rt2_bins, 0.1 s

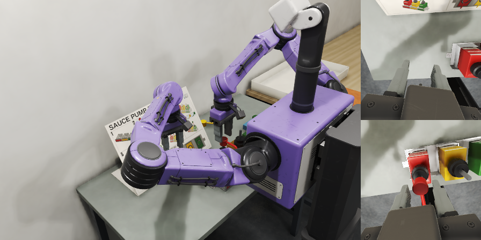R 308 50 208, 0 0 -100, 0 -100 0, 43. L 383 232 222, 0 0 -100, -26 -97 0, 43. Base. Camera -325 817 925, 63 -56 -54, -69 -72 -7

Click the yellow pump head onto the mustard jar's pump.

0 140 116 127 128 128 133 137 128 128 128 128 128 128 138 128 128 128
